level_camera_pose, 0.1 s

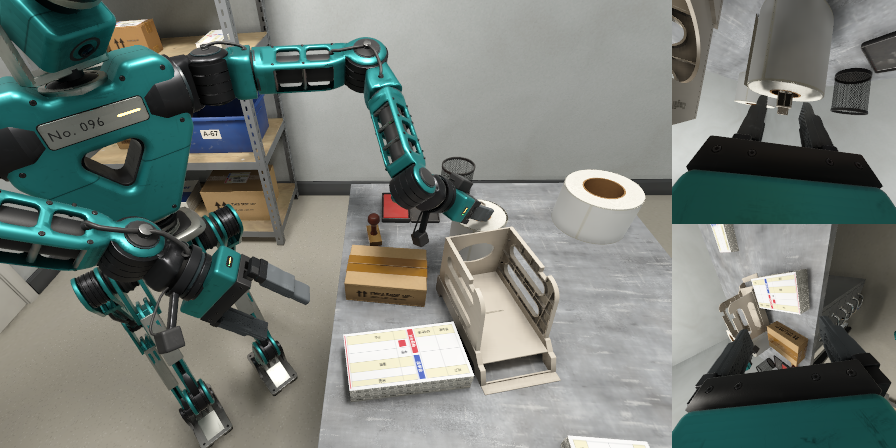R -116 431 313, 71 71 4, -70 71 -6, 94. L 249 485 588, 71 58 40, -48 0 88, 46. Camera 613, -5 65 76, 100 8 0
R471608328571571504430571494094 L562621397571558540452500588046

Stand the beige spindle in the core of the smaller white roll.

L557614394
